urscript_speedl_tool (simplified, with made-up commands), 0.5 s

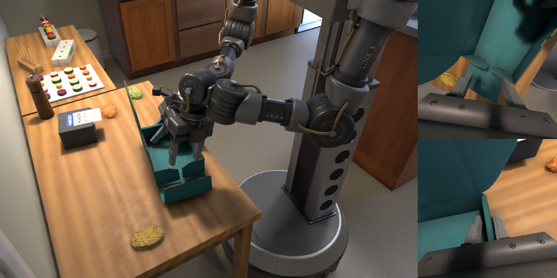R -192 681 816, -65 72 -24, -34 0 94, 25. L -77 610 639, -22 96 -15, 82 26 52, 64. Base. Camera 707, -1 65 76, 100 2 0

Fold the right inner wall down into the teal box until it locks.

right: speedl(in_tool([0.000, 0.000, 0.000, 0.00, 0.00, 0.00]), a=5)
right: rq_move(198)
left: speedl(in_tool([-0.038, -0.015, 0.000, 0.30, 0.25, -0.55]), a=5)
left: rq_move(130)
set_base([0.000, 0.000, 0.000])
